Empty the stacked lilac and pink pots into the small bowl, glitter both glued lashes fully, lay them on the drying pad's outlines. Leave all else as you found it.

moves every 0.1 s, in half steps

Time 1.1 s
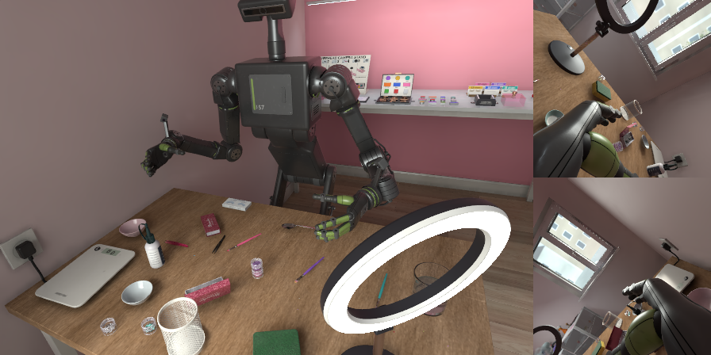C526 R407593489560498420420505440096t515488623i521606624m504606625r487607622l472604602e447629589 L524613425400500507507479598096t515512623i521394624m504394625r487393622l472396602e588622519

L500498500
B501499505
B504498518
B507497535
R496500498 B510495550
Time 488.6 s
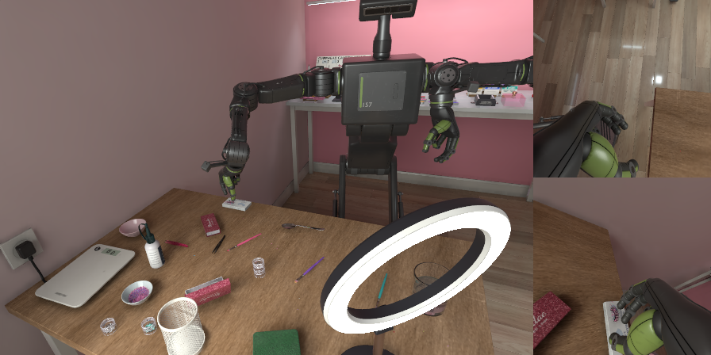C526 R454636499501600499455501589028t513523624i521574625m504557625r490540562l478540557e475561546 L615597467444577468423438486046t515484624i524423625m506422625r490460566l479461559e694547481

hold
hold
hold
hold
hold
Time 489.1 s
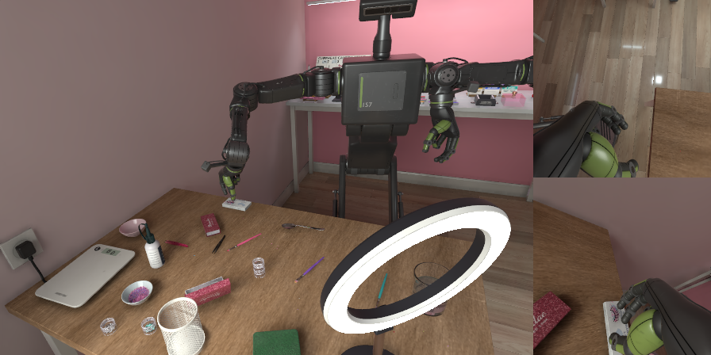C526 R454636499501600499455501589028t513523624i521574625m504557625r490540562l478540557e475561546 L615597467444577468423438486046t515484624i524423625m506422625r490460566l479461559e694547481

hold
hold
hold
hold
hold
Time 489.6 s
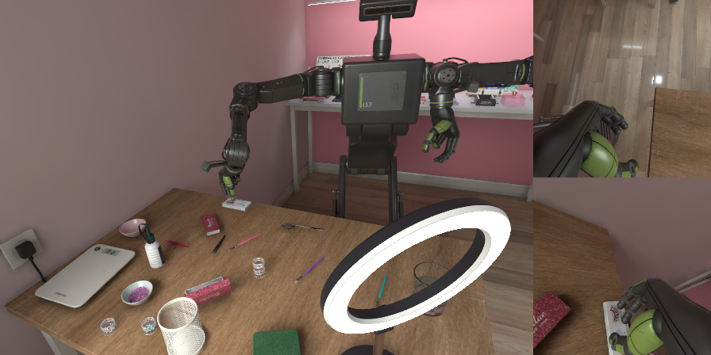C526 R454636499501600499455501589028t513523624i521574625m504557625r490540562l478540557e475561546 L615597467444577468423438486046t515484624i524423625m506422625r490460566l479461559e694547481

hold
hold
hold
hold
hold
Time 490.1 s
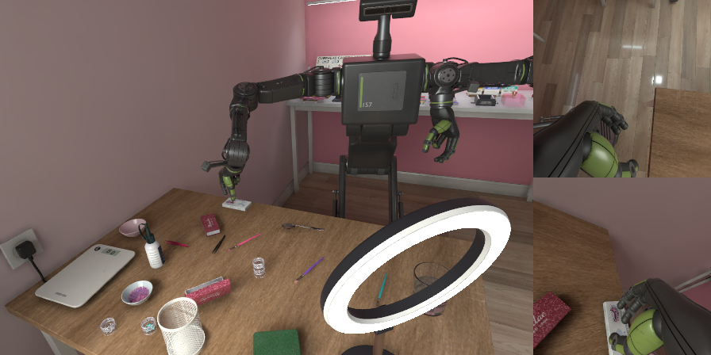C526 R454636499501600499455501589028t513523624i521574625m504557625r490540562l478540557e475561546 L615597467444577468423438486046t515484624i524423625m506422625r490460566l479461559e694547481

hold
hold
hold
hold
hold
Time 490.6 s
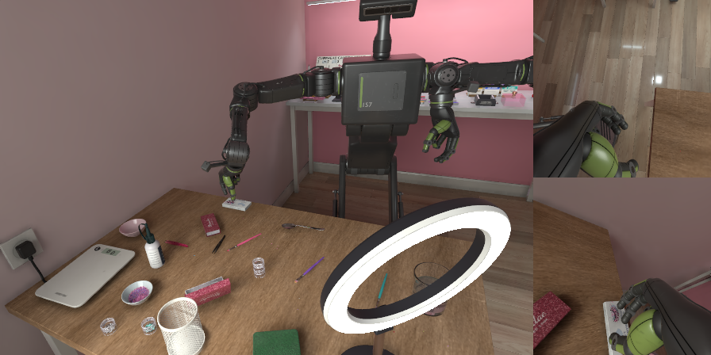C526 R454636499501600499455501589028t513523624i521574625m504557625r490540562l478540557e475561546 L615597467444577468423438486046t515484624i524423625m506422625r490460566l479461559e694547481

hold
hold
R517492485500486500500t502504500i497501500m501493493r500500504l501500503
R533486468500470500500t502505500i494492500m502483466
R537484461500464500500m502488451r500500503
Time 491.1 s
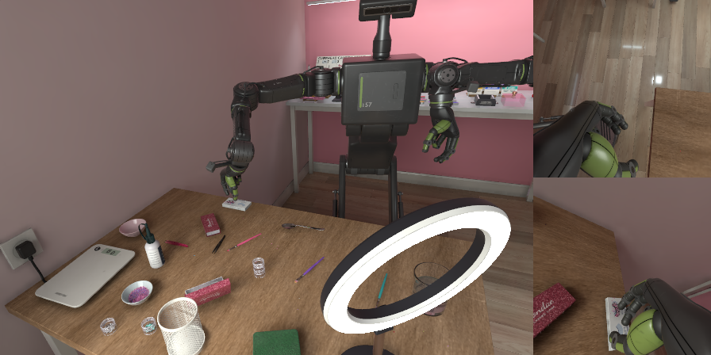C526 R457635495501600499446501584019t514526624i518573625m505547614r490540565l479539559e476560544 L615597467444577468423438486046t515484624i524423625m506422625r490460566l479461559e694547481

R536484460499464502500t501501500i497497500e508488480 Le500498500
R535486462499464502500t501512497i500493498r500500499l500500499e511488479
R534486464500466500500t500501500i499498500r500499500l500499500e509492478
R536486465500466500500t501509498i501491498m500500498r500500499l500500499e509490484
R537484463500464500500t502516495i503483495m500500497r500500497l500500498
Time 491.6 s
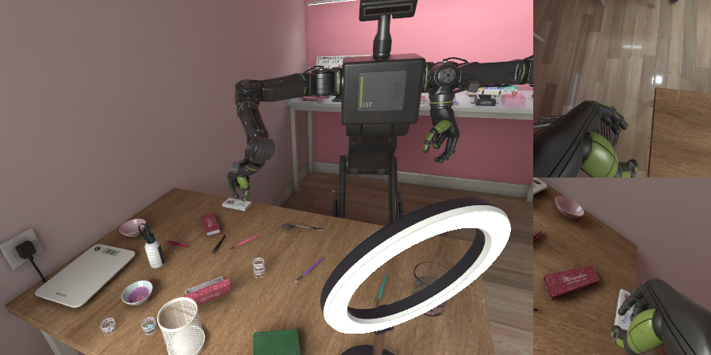C526 R466632484500600500421500561006t515532623i515564624m506543574r490540566l479539559e478557540 L615597467444577468423438486046t515484624i524423625m506422625r490460566l479461559e694547481

R535484462500464500500t500499500i500500501m500501500r500501500l500500501
R536484460500464500500t499490503i498507503r500500501l500500501
R535486462500464500500m500500502
R535486462500466500500r500500501
R535486462500466500500t500498500
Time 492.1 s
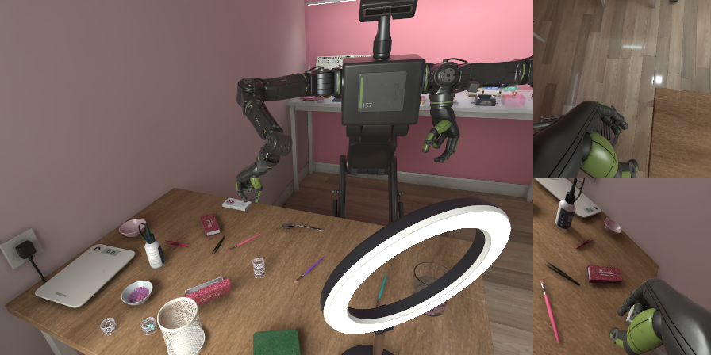C526 R475628473500600500405500531010t515529625i515565626m506544575r490540566l479539560e480555535 L615597467444577468423438486046t515484624i524423625m506422625r490460566l479461559e694547481

R535486462498464499500i500501500
R534486464498464499500
R536484465500464500500e512486481
R535484462500466500500
R535486462500466500500
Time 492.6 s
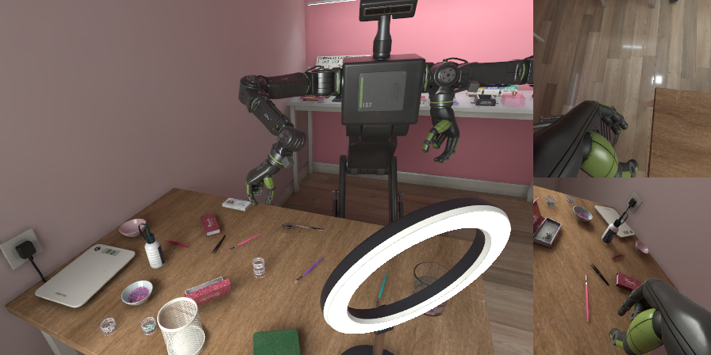C526 R485625463500600500400500497011t515528624i515565626m506543575r490540566l479539560e483553531 L615597467444577468423438486046t515484624i524423625m506422625r490460566l479461559e694547481

R534488464500464500500
R534486464498464499500
R535484462498466499500
R531486465500468500500
R521490480500480500500
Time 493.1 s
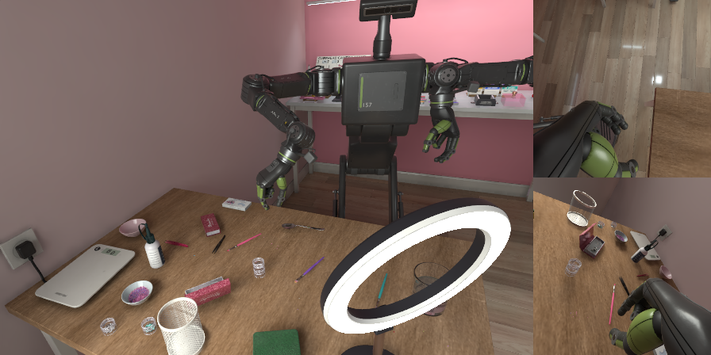C526 R493622453500600500405500467011t515528624i515565626m506543575r490540566l479539560e485552527 L615597467444577468423438486046t515484624i524423625m506422625r490460566l479461559e694547481

hold
hold
R499498502
hold
B502499500
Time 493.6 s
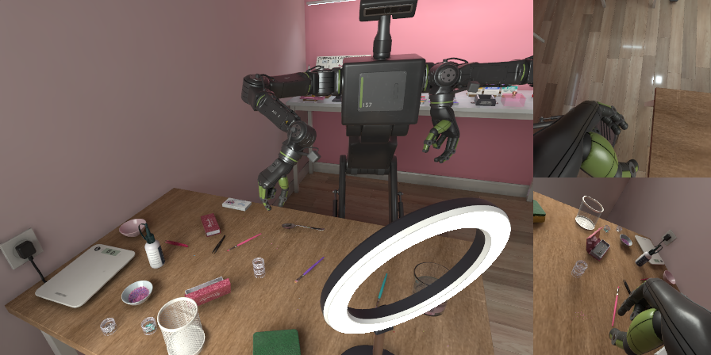C526 R494621451500600500407500462011t515528624i515565626m506543575r490540566l479539560e486551527 L615597467444577468423438486046t515484624i524423625m506422625r490460566l479461559e694547481

B510495500
B521489500
R497504497500498500500 B531483500
B540479499
B547475499
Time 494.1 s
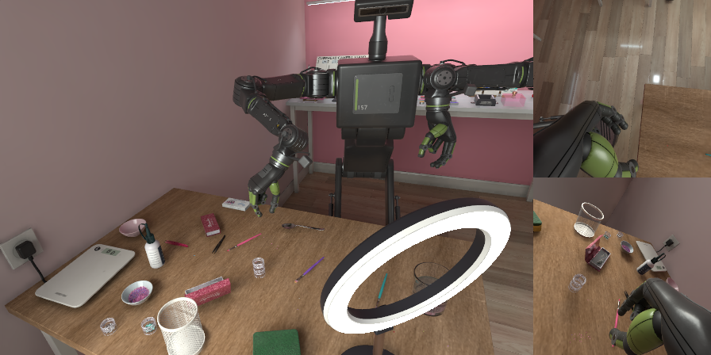C526 R486621441499600499408499462011t515528624i515565626m506543575r490540566l479539560e476552516 L606597456444577468423438487046t515484624i524423625m506422625r490460566l479461559e684547470

B551473500
B553472500
B554471499
B552472499
B547475500
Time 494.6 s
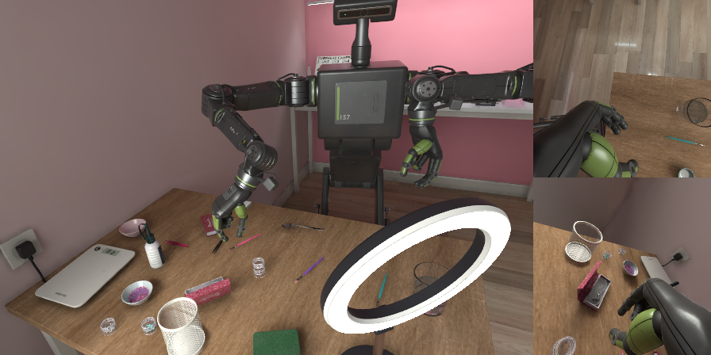C526 R464622415500600500408499462011t515528624i515565626m506543575r490540566l479539560e455552492 L584597430444577469423438487046t515484624i524423625m506422625r490460566l479461559e663547445

B540479500
B532483500
B522488500
B512494500
hold
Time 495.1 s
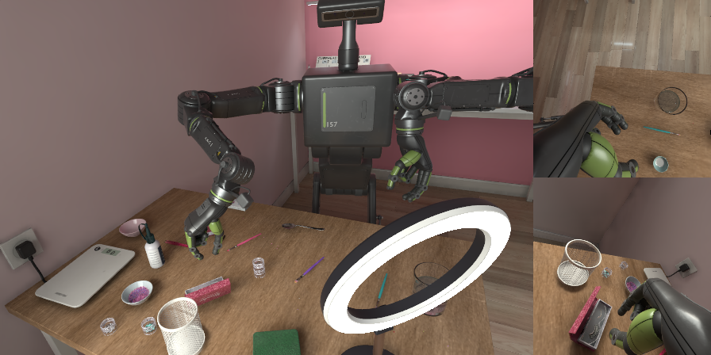C526 R452622402500600500408500462011t515528624i515565626m506543575r490540566l479539560e443551479 L572597417444577469422438487046t515484624i524423625m506422625r490460566l479461559e652547431

hold
hold
hold
R497502497
hold
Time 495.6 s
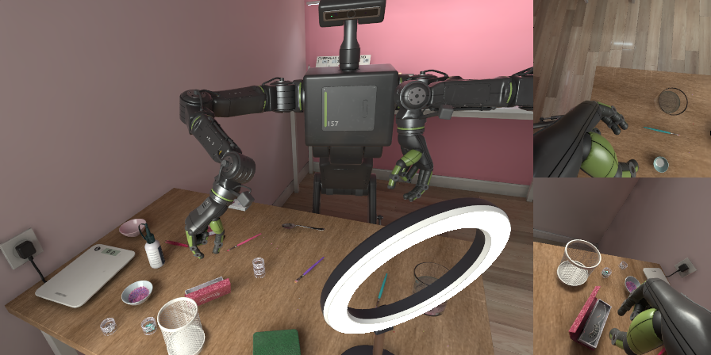C526 R452622402499600500408499462011t515528624i515565626m506543575r490540566l479539560e443552478 L573597417444577468423438487046t515484624i524423625m506422625r490460566l479461559e652547431

hold
hold
hold
hold
R500526500
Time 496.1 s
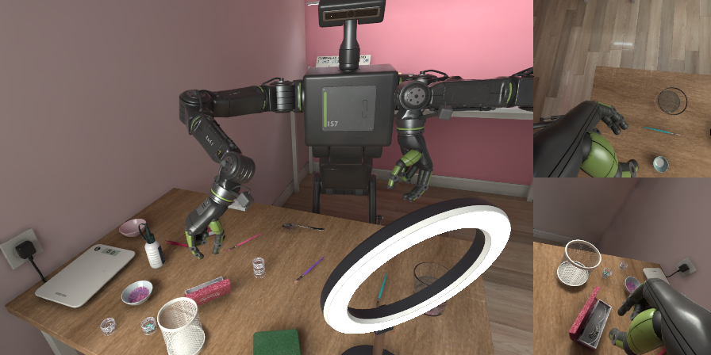C526 R452621402499600500408499462011t515528624i515565626m506543575r490540566l479539560e443552478 L573597417444577468423438487046t515484624i524423625m506422625r490460566l479461559e652547431

R501552498
R501558498
R500550500
R502546501
R502538501e509516489
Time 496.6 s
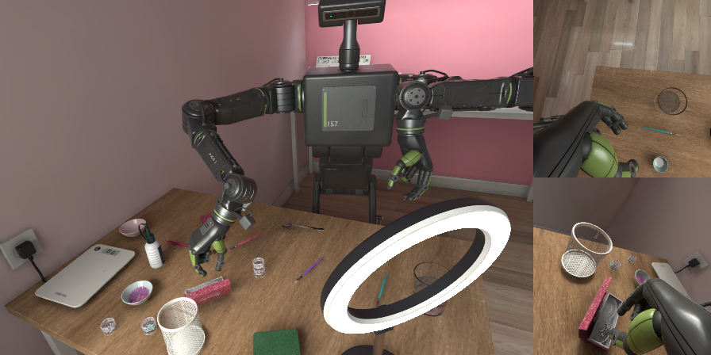C526 R452636401499600500408499462011t515528624i515565626m506543575r490540566l479539560e445559476 L573597417444577469423438487046t515484624i524423625m506422625r490460566l479461559e652547431

R502522501
R501506503500500500500
hold
R501496503
hold
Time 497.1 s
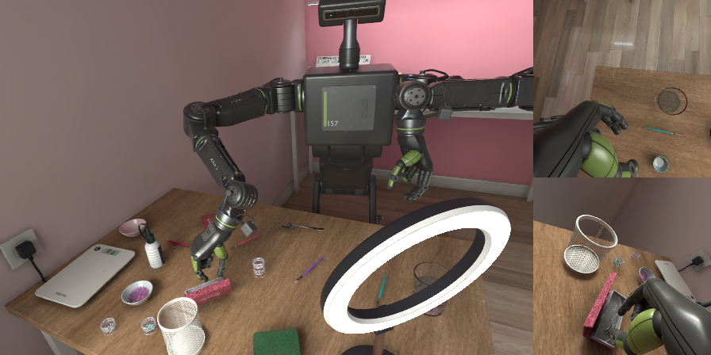C526 R452639401499600500408499462011t515528624i515565626m506543575r490540566l479539560e446560475 L573597417444577469423438487046t515484624i524423625m506422625r490460566l479461559e652546431

hold
hold
R500496500
hold
hold
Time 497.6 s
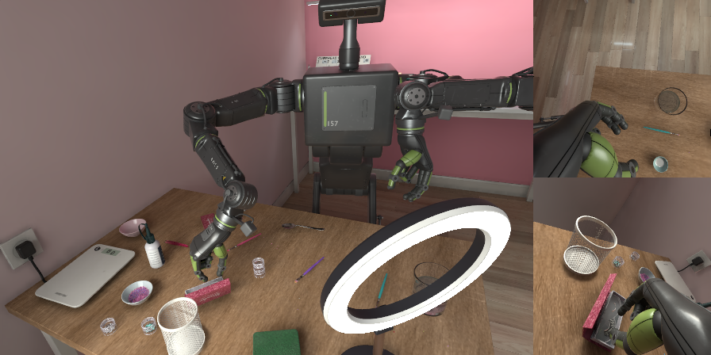C526 R452639401499600500408499462011t515528624i515565626m506543575r490540566l479539560e446560475 L573597417444577468423438487046t515484624i524423625m506422625r490460566l479461559e652546431

hold
hold
hold
hold
hold
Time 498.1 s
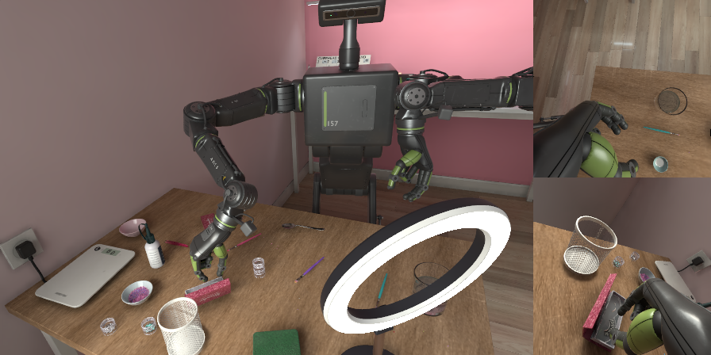C526 R452639401499600500408499462011t515528624i515565626m506543575r490540566l479539560e446560475 L573597417444577468423438487046t515484624i524423625m506422625r490460566l479461559e652546431

hold
hold
hold
hold
hold
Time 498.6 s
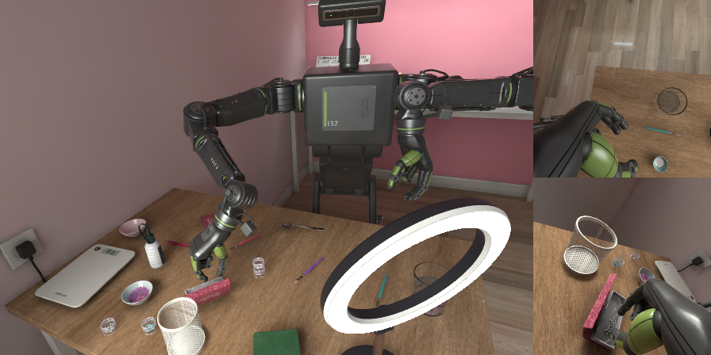C526 R452639401499600500408500462011t515528624i515565626m506543575r490540566l479539560e446560475 L573597417444577468423438487046t515484624i524423625m506422625r490460566l479461559e652546431

hold
hold
hold
hold
hold
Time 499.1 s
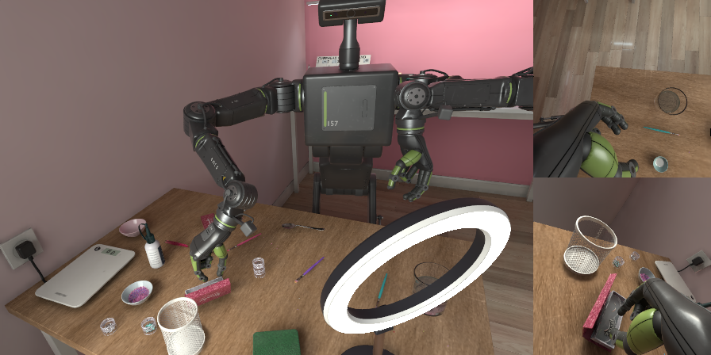C526 R452639401499600500408500462011t515528624i515565626m506543575r490540566l479539560e446560475 L573597417444577468423438487046t515484624i524423625m506422625r490460566l479461559e652546431

hold
hold
hold
hold
hold
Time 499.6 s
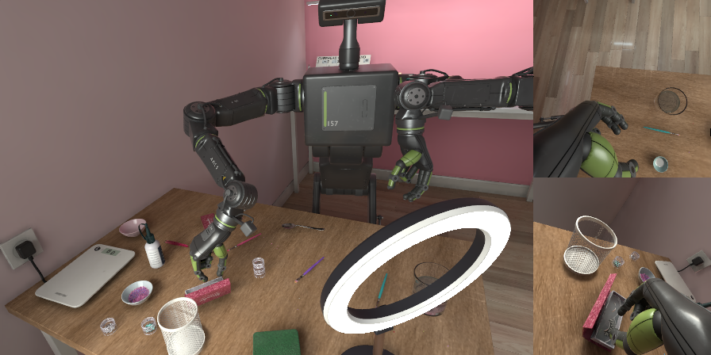C526 R452639401499600500408500462011t515528624i515565626m506543575r490540566l479539560e446560475 L573597417444577468423438487046t515484624i524423625m506422625r490460566l479461559e652546431

hold
hold
hold
hold
hold
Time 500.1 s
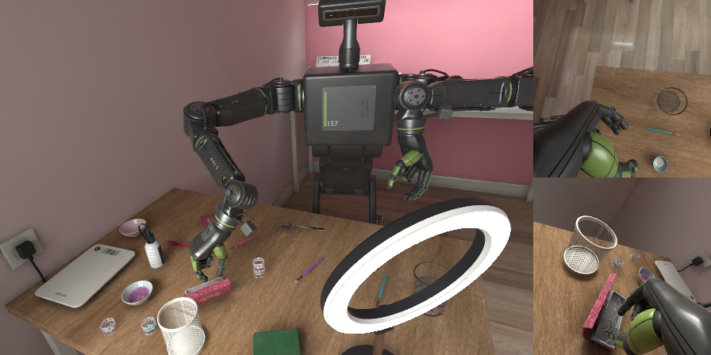C526 R452639401499600500408500462011t515528624i515565626m506543575r490540566l479539560e446560475 L573597417444577468423438487046t515484624i524423625m506422625r490460566l479461559e652546431

hold
hold
hold
hold
hold
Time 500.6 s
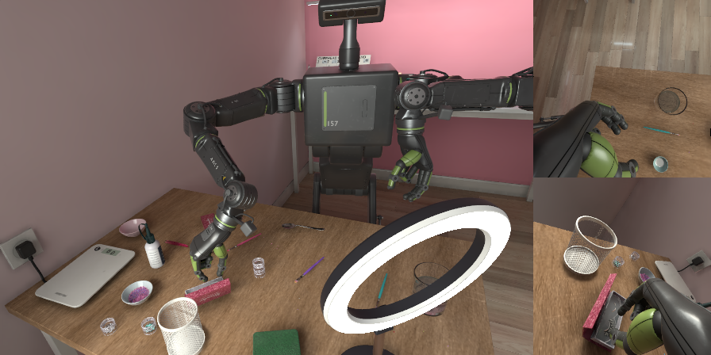C526 R452639401499600500408500462011t515528624i515565626m506543575r490540566l479539560e446560475 L573597417444577468423438487046t515484624i524423625m506422625r490460566l479461559e652546431

hold
hold
hold
hold
hold
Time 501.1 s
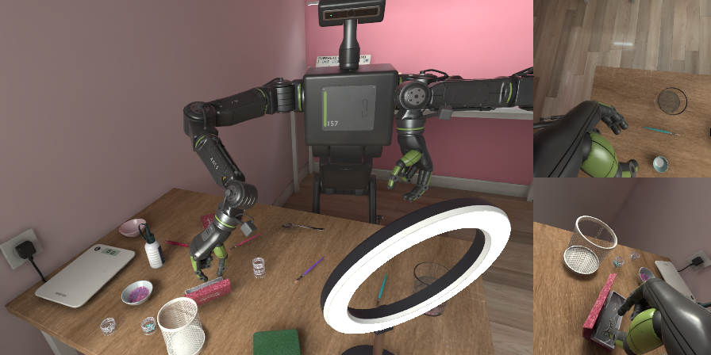C526 R452639401499600500408500462011t515528624i515565626m506543575r490540566l479539560e446560475 L573597417444577468423438487046t515484624i524423625m506422625r490460566l479461559e652546431

hold
hold
hold
hold
hold
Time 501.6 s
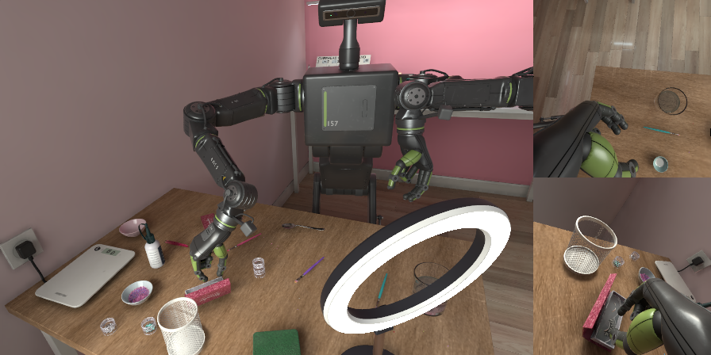C526 R452639401499600500408500462011t515528624i515565626m506543575r490540566l479539560e446560475 L573597417444577468423438487046t515484624i524423625m506422625r490460566l479461559e652546431

hold
hold
hold
hold
hold
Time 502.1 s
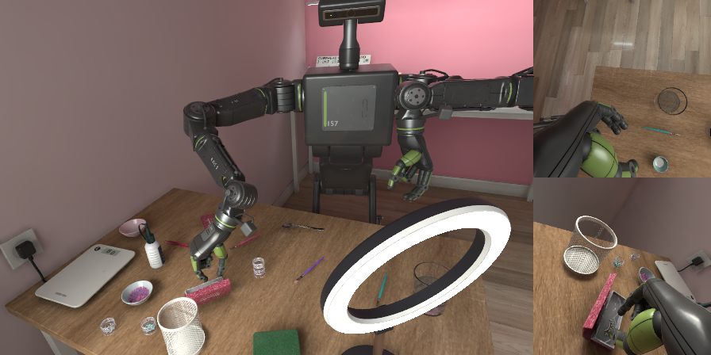C526 R452639401499600500408500462011t515528624i515565626m506543575r490540566l479539560e446560475 L573597417444577468423438487046t515484624i524423625m506422625r490460566l479461559e652546431

hold
hold
hold
R501500503
R501504503
